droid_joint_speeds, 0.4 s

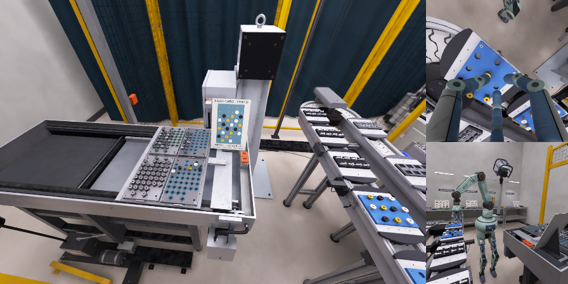R joints 73 18 116 8 45 -85, 119 -407 82, 0 0 -100, 100 10 0, 30, tips 0 -23 146, 20 11 147, -20 11 146. Torso joints 302. Base. Camera 54 211 626, 75 1 -66, 2 -100 0

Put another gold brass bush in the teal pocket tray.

[0.11, 0.12, -0.05, 0.04, -0.04, -0.10, 0.79, 0.000, 0.000, 0.000, 0.000, 0.000, 0.000, 0.000, 0.000, 0.000, 0.000, 0.000, 0.000, 0.000]
